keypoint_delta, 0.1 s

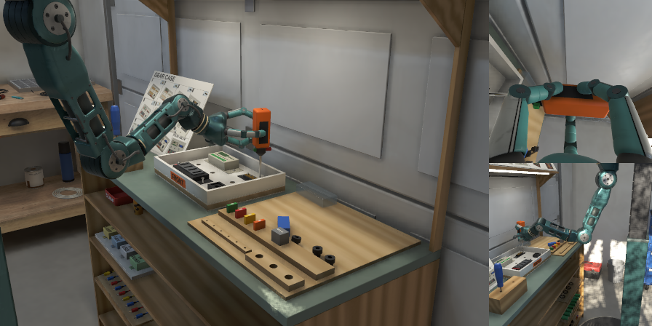R 38 364 1361, 100 6 7, 8 -89 -45, 41, tips 0 -23 148, 18 11 148, -37 22 153. Base. Camera 1389, 0 32 95, 100 1 0

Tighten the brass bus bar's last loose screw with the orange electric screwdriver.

R500508499501491493499518507t500502499i493496497m527484490
